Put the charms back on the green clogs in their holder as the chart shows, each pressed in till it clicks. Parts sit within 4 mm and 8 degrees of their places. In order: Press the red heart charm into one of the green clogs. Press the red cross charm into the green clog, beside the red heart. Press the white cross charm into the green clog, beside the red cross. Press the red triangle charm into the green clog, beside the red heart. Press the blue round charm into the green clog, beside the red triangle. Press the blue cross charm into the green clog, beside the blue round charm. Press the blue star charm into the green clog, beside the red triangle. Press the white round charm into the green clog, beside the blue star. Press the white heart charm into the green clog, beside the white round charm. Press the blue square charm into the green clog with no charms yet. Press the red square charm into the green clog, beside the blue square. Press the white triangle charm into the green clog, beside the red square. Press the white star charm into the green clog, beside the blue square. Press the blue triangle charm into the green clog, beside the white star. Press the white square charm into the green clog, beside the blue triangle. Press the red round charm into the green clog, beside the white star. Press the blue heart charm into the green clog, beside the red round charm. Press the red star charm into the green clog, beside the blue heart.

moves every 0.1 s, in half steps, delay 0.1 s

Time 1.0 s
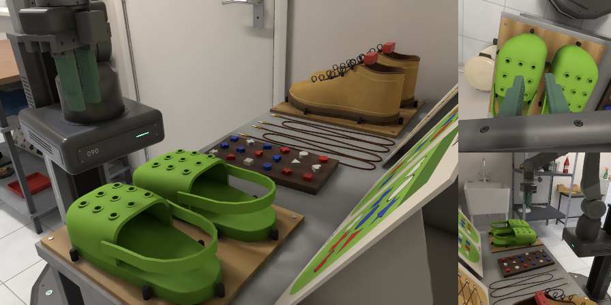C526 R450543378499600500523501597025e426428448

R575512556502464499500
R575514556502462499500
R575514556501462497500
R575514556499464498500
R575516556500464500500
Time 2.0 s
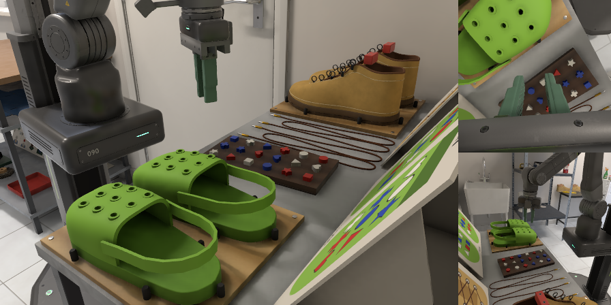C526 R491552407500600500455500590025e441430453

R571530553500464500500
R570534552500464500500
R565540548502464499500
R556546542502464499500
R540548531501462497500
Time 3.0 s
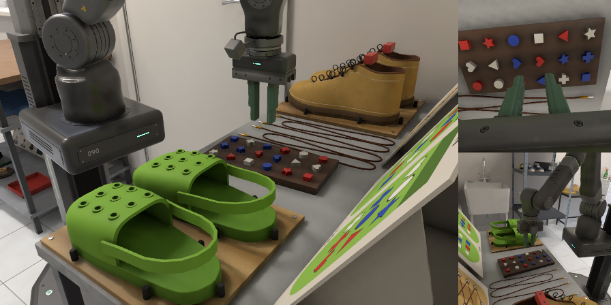C526 R512569423500600500416500554025e463439454

hold
hold
hold
R496496501
hold
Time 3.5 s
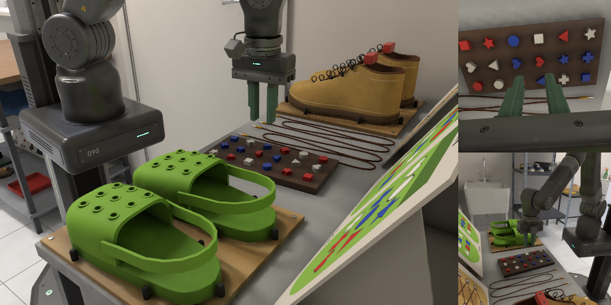C526 R512569423500600500416500554025e462439454

hold
hold
R495516503
R492534506
R490552507
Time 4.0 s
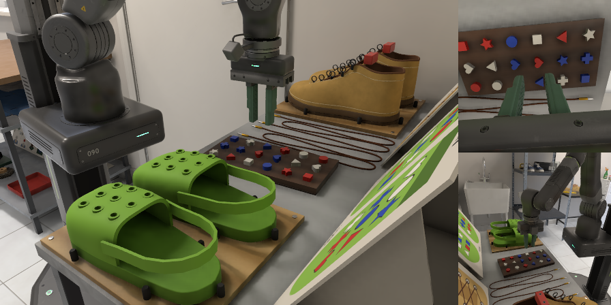C526 R511573424500600500416500555025e465440454

R489560505
R493554504
R497542502
R497532502
R497524499
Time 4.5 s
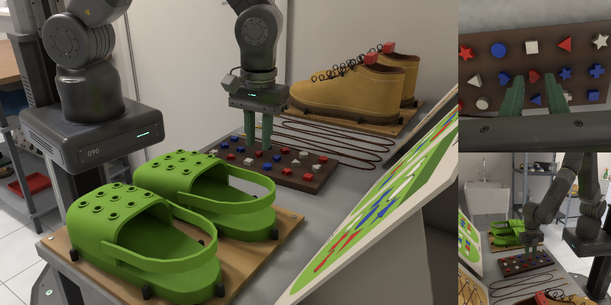C526 R510586424500600500416500555025e474446452

R497518499
R498512501
R498506501
hold
hold
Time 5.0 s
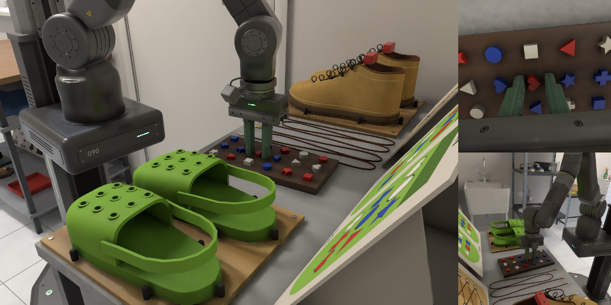C526 R510589424500600500416500555025e476448451

R497498499499500498475
hold
R498498501
hold
R498496501
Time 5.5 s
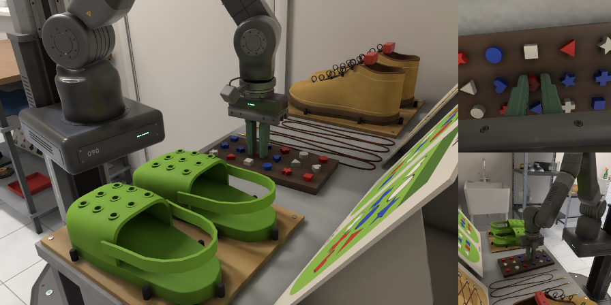C526 R510589424500600500416500555015e476448451

R497484499
R496470498
R490452492
R481438482
R461432466501502502500
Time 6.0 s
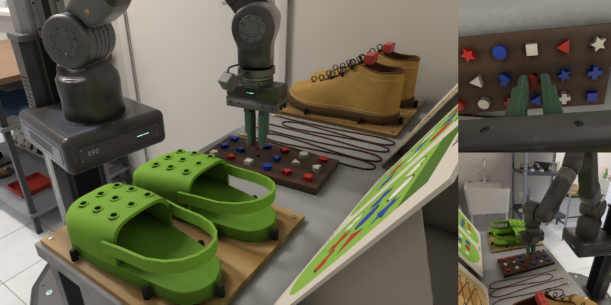C526 R508579423500600499416501555015e468442452

R445436450
R436446439500502500500
R430456434500502500500
R429464432500504500500
R428470430
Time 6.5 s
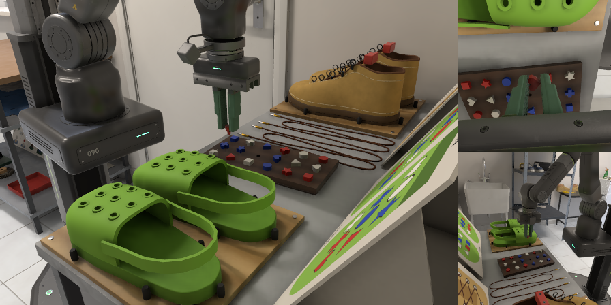C526 R492566407501600501418500557015e451435447

R426476429498502501500
R425480427
R425484427498502501500
R425486427
R425490427498502501500
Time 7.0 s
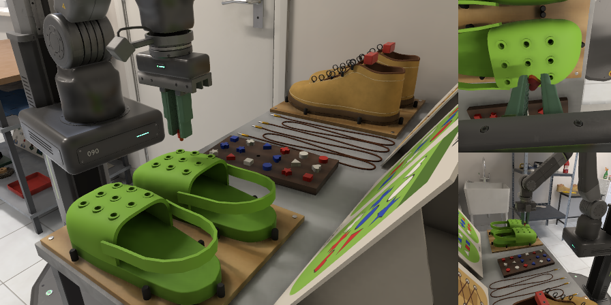C526 R472561387501600500418501558015e441433441

R424494428
R425498427498502501500
R425502427
R428506430498502501500
R434510436
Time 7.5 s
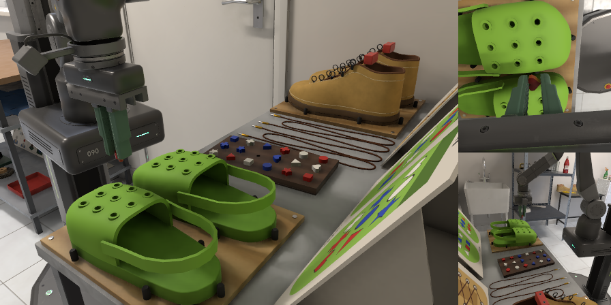C526 R452560368501600500420501559015e435435430

R447514449498502501500
R461516463501504502500
R480508480
R494502494498500501500
hold
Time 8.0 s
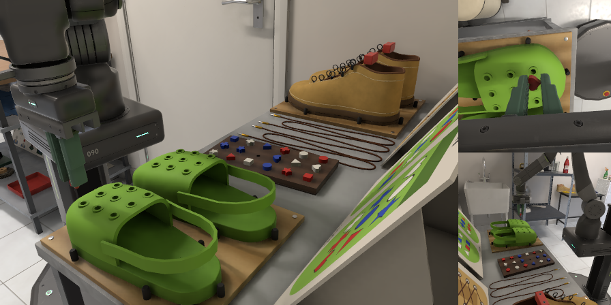C526 R443563359500600500421500561015e433438423

hold
hold
hold
hold
R502500503
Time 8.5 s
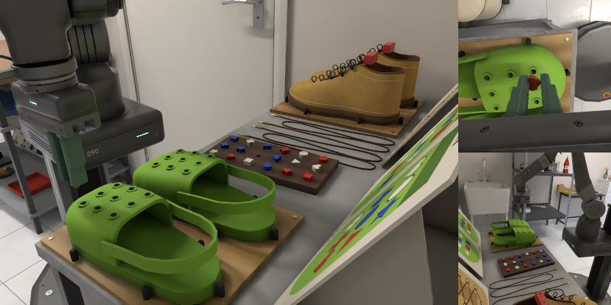C526 R443563359500600500421500561015e433438423

hold
hold
R499498503
hold
R501506502
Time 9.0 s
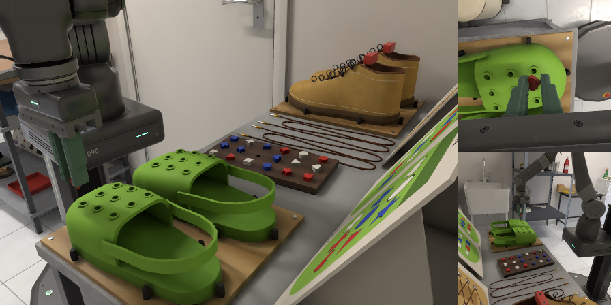C526 R444563360500600500421500561015e433438423

R503520501
R501526502
R501524502
R499520503
R499520503
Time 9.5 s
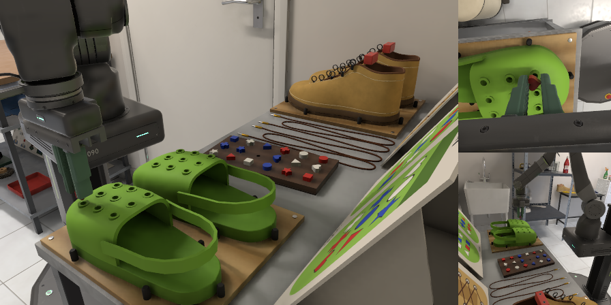C526 R444569360500600500421500561015e435440419

R498522501
R498522501
R499514503
R499514503
R499508503
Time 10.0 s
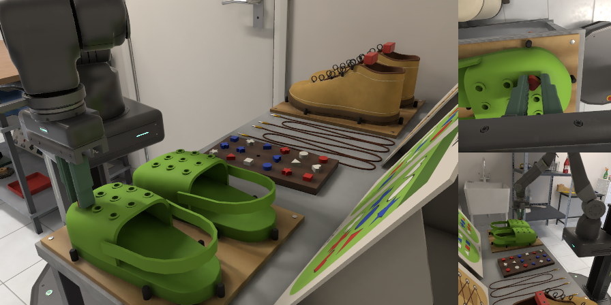C526 R444572360500600499420501561015e436441417

R499496503
R499490503
hold
hold
hold
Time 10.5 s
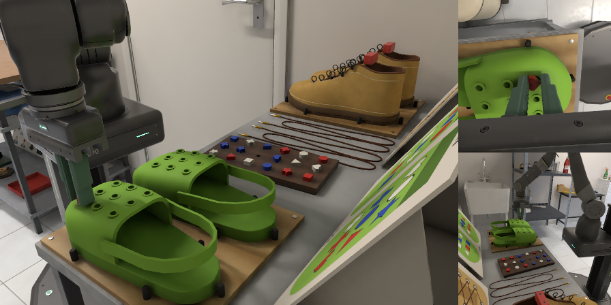C526 R444571360500600500421500561015e435441418

R500500500
R499504503499500498510
R499504503499500498505
hold
hold
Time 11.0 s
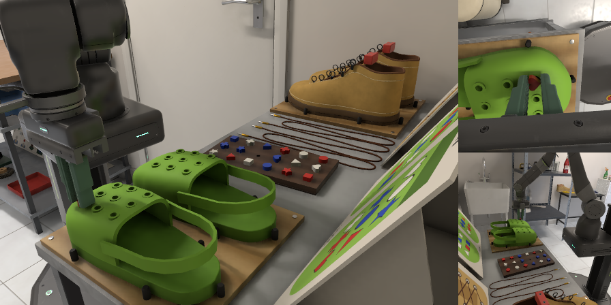C526 R444572360500600500421501561015e436441418

hold
hold
hold
hold
R499496503
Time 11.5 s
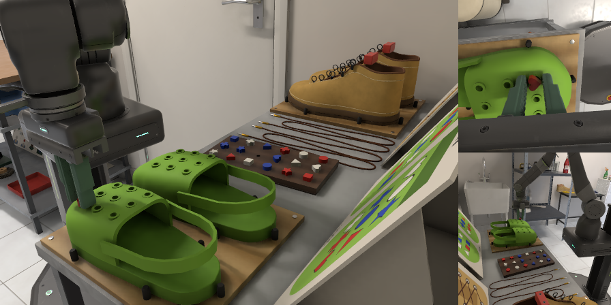C526 R444572360500600500421501561020e436441418

R499486503
R503476505
R524474522
R549476545500498500509
R570480562
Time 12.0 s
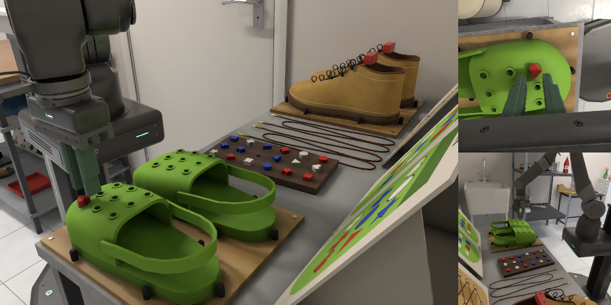C526 R449567364500600499420501560020e436438424

R580484570502498499500
R586490572502498499500
R586496575
R586498575500498500500
R585500573
